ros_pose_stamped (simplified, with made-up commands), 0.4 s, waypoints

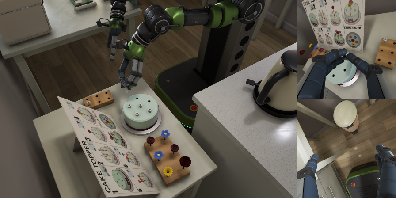R 512 -112 28, 36 13 -92, -36 -89 -27, 126, tips 0 -75 146, 12 74 147, -12 74 147. L 602 205 139, 63 50 -59, 26 -85 -45, 2, tips 0 9 145, 12 -7 145, -12 -12 147. Base. Camera 830 725 730, -34 -55 -77, -85 53 0
right_pose: {position: {x: 0.5125, y: -0.1121, z: 0.0276}, orientation: {x: -0.958, y: 0.206, z: -0.167, w: 0.106}}
right_gripper: {position: 0.1261}
right_thumb: {thumb_x: 0.0000, thumb_y: -0.0749, thumb_z: 0.1456}
right_index: {index_x: 0.0115, index_y: 0.0737, index_z: 0.1467}
right_middle: {middle_x: -0.0115, middle_y: 0.0737, middle_z: 0.1467}
left_pose: {position: {x: 0.6016, y: 0.2046, z: 0.1395}, orientation: {x: -0.890, y: -0.039, z: -0.367, w: 0.267}}
left_gripper: {position: 0.0019}
left_thumb: {thumb_x: 0.0000, thumb_y: 0.0095, thumb_z: 0.1450}
left_index: {index_x: 0.0115, index_y: -0.0069, index_z: 0.1453}
left_middle: {middle_x: -0.0115, middle_y: -0.0121, middle_z: 0.1468}
base: {forward: 0.0000, left: 0.0000, turn_left: 0.000}

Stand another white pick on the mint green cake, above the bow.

right_pose: {position: {x: 0.5124, y: -0.1121, z: 0.0275}, orientation: {x: -0.958, y: 0.206, z: -0.168, w: 0.106}}
right_index: {index_x: 0.0115, index_y: 0.0736, index_z: 0.1468}
right_middle: {middle_x: -0.0115, middle_y: 0.0736, middle_z: 0.1468}
left_pose: {position: {x: 0.5455, y: 0.2583, z: 0.1235}, orientation: {x: -0.890, y: -0.044, z: -0.365, w: 0.269}}
left_gripper: {position: 0.0000}
left_thumb: {thumb_x: 0.0000, thumb_y: 0.0080, thumb_z: 0.1448}
left_index: {index_x: 0.0115, index_y: -0.0077, index_z: 0.1456}
left_middle: {middle_x: -0.0115, middle_y: -0.0069, middle_z: 0.1445}
base: {forward: -0.0002, left: -0.0005, turn_left: 0.000}
